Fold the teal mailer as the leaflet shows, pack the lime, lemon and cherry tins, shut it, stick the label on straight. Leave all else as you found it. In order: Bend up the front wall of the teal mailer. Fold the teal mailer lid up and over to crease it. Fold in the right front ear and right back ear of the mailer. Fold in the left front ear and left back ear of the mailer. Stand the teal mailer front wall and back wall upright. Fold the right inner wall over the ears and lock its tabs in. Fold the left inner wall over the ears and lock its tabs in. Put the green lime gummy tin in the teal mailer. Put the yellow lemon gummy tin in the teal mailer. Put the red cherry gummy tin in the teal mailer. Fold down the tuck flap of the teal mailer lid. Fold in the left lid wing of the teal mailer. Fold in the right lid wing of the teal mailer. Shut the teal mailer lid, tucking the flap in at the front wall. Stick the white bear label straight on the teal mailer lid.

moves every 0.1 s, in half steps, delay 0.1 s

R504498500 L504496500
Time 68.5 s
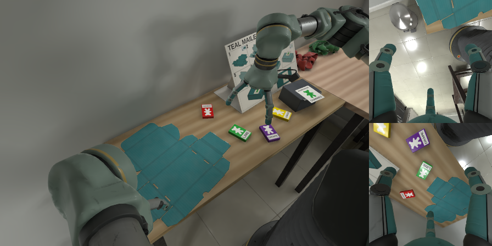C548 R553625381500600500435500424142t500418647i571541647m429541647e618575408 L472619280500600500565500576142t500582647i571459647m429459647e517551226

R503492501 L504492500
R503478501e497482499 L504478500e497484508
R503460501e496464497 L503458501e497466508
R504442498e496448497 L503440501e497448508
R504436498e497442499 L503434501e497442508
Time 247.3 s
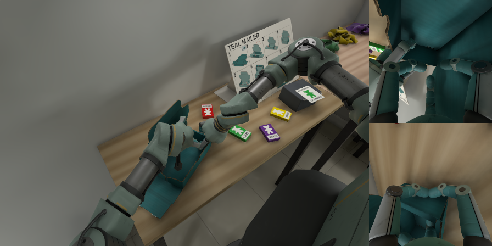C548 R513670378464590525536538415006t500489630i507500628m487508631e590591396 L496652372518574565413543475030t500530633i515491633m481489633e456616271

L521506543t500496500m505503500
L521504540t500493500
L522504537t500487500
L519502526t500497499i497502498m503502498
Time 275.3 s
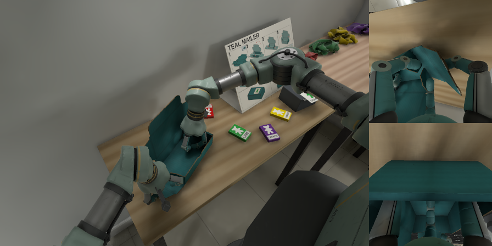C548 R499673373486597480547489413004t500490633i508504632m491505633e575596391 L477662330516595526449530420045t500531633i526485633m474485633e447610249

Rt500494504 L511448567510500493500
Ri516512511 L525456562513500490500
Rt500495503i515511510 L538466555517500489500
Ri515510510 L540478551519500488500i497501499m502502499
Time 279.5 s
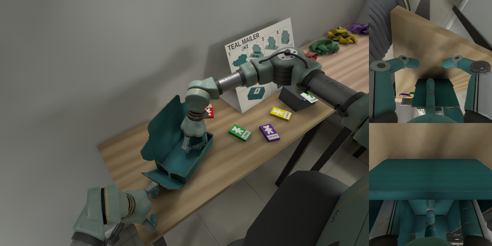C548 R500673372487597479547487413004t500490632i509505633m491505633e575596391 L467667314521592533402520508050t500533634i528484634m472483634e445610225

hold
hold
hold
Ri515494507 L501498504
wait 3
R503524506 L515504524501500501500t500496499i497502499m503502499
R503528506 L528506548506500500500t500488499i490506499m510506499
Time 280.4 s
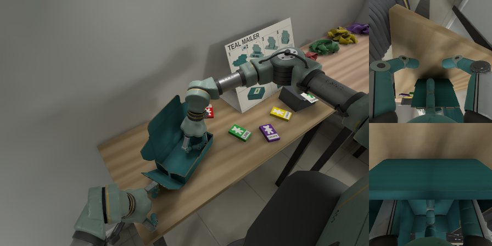C548 R500673371487597479547487413004t500490632i509505632m491505633e575596391 L467667314521592534402520508050t500533634i528484634m472484634e445610226

L542502568516500496500t500489499
L547490576524500491500t500493499i490506499m510506499
L549470578533502485500t500494499i495503499m505503499
Ri514494508 L549454575537502484500i496502500m504502500e507526516
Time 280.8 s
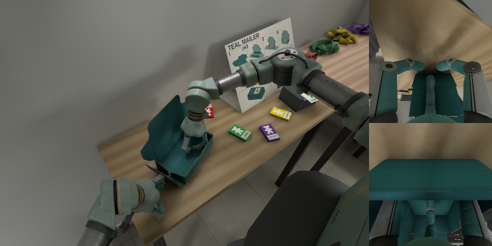C548 R500673372486597479547487413004t500490632i509505632m491505633e575596391 L473667324523588541403521509025t500521633i518490633m483490633e446614231

L546444572540502481500i498501500m502501500
Rt500498502 L543444566540502479500t500502500
R504528504499498501500 L538458561539502477500t500499499i495503498m504502498
Ri515494509 L531474550535502478500t500496497i492504495m507504495
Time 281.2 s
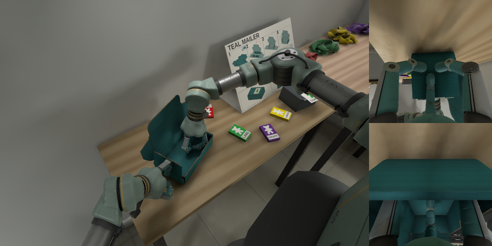C548 R500673372487597479547487413004t500490632i509505632m491505633e575596391 L480658335532575558405528516019t500519632i515492633m486492632e447618233

L522500535529502481500t500494497i492505495m508504495
L512518519522500485500t500500502i503498502m496498503
L504534507513500490500t500502503m492495506
L500540500m491495505
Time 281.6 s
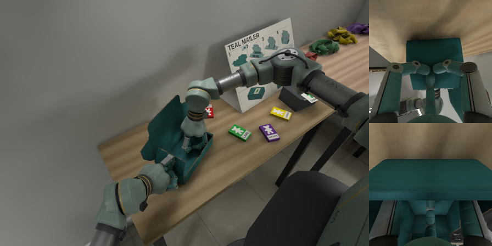C548 R500673371486597478547487413004t500490632i509505632m491505633e575597391 L483657341539562568409534522010t500515631i510494630m490494630e449625232

Ri515494509 L499542499m493496503
Rt500498502 L499546499496500501500m495498503
L500548500m497499504
Rt500498502i515494509 L504550502491500503500
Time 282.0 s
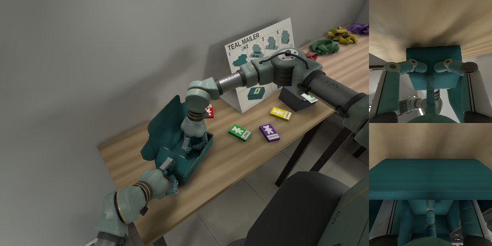C548 R500673371486597479547487413004t500489632i509505632m491505633e575597391 L482661340540559570409535522021t500517633i514492633m481489631e451629230

R503524506 L507544504478500512500m502502504
R501522504t500499502 L507536507463498522500m506504503
Ri515495509 L510524510442498532500m508505503
L510526513428496537500m510506502
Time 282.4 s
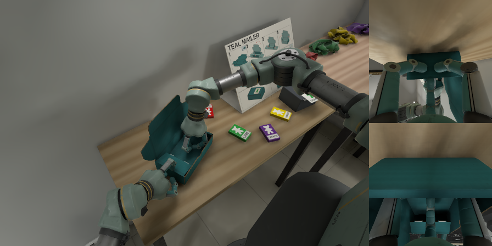C548 R500673371486597479547488413004t500489633i510501632m491505633e575597391 L482664340537567565407532520025t500517633i514492633m476486633e450628232

Ri515498509 L510528510419496543500m512508502
Ri514501510 L507532507414494546500m513508502
Rt500500501i514502510 L504538504412494547500m512508504
Ri514503510 L501542501417494543500m511507505
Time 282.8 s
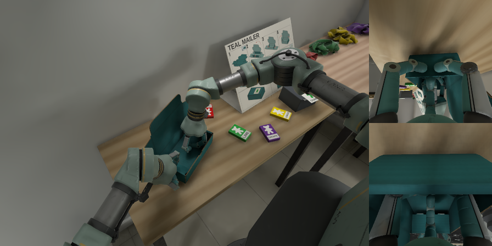C548 R500672372486597479548488413005t500489633i510498632m491505633e575597391 L484663341520591536402518510020t500517633i514492633m483490628e448614251

Ri514505510 L497544494437496532500m510507506
Ri515505510
Ri515506510 Lt500498499i497501498m498500508
Ri516507510 L489546486489500505500t500495497i493503496m499500506
